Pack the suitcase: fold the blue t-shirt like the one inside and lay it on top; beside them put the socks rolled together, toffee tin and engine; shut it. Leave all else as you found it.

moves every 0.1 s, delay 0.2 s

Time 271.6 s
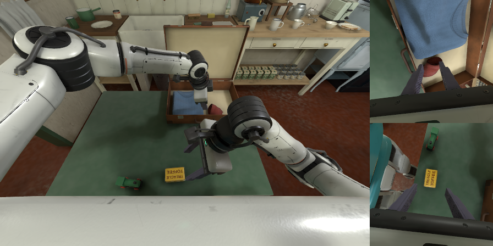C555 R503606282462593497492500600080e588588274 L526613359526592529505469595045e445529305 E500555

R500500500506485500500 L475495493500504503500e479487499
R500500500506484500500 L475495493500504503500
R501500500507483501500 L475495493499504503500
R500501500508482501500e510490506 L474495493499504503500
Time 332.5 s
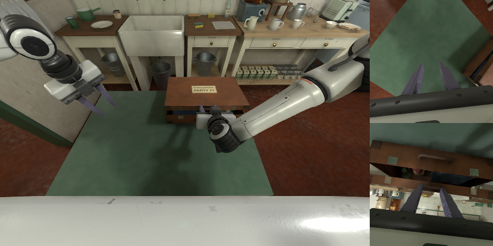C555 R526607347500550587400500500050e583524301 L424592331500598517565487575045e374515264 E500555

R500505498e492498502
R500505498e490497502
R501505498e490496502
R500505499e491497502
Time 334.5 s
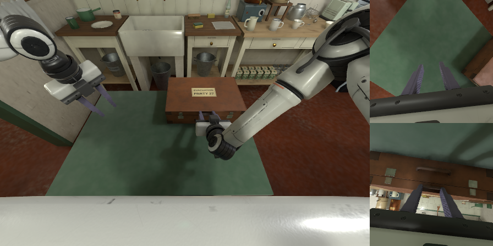C555 R527615346500549587400500500050e569522304 L424592331500598518565486575045e374515265 E500555

hold
R501505500498501500525
R501504498
R501500493496501500500e509499499
R500493488495501500500e518497498
R500487484495500500500e521497496
R501485484495500500500e521495495
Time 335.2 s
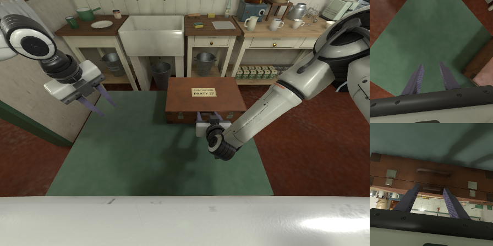C555 R527615344500552585400500500075e573522303 L424592331500598517565487575045e374514264 E500555

R505484485494501500500e520490493
R508483486494501500500e518482492
R509482486493500500500e518476489
R510481486492500500500
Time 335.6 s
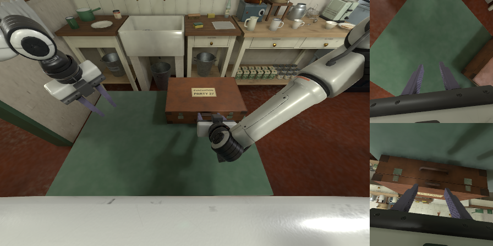C555 R528608337501559581400500501075e581517300 L424592331500598517565487575045e374515264 E500555

R511482485492500500500e526482485
R511482485492500500500e529489484
R510482485493500500500
R510483486493501500500
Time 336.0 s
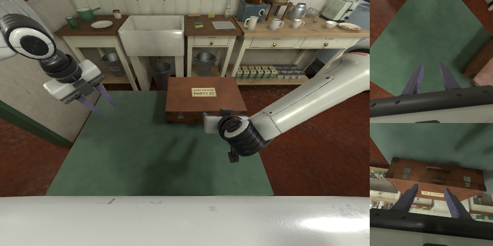C555 R533599329501569572400500501075e593509293 L424592331500598517565486575045e374515264 E500555

R509484487493501500500
R509484487493500500500
R508485488494500500500
R507487489494500500500
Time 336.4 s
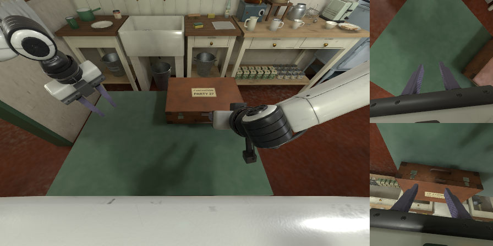C555 R537593324501576566400500501075e601502285 L424592331500598517565487575045e374515264 E500555

R504492494
hold
R500500500
hold
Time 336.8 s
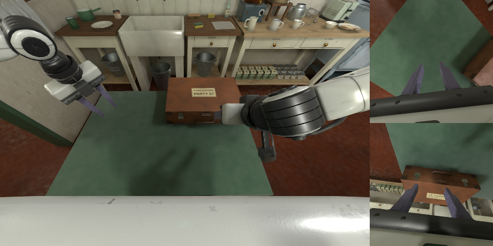C555 R539588320501580560400500501075e605499280 L424592331500598517565487575045e374515265 E500555

hold
hold
hold
hold
